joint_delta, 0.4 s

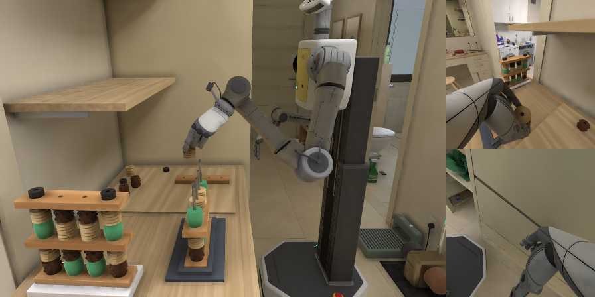R joints -34 17 -26 140 -3 -89 20, 223 -246 842, -38 0 -93, 93 2 -38, 104, tips 9 -10 133, 25 112 135, 7 113 135, -11 113 131. L joints 11 34 3 128 7 -101 91, 569 460 1113, 51 -21 -83, -34 -94 3, 19, tips 15 -27 134, 16 -76 135, 7 -48 68, -11 -46 60. Torso joints 858. Base. Camera 446 1361 1400, 2 -95 -31, -100 -2 -1

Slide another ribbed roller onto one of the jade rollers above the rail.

R500500500501500499500500i500500500m500500500r500500500 L462529602523533468486485t501473492i504526492m500500500r500500500 B500500500
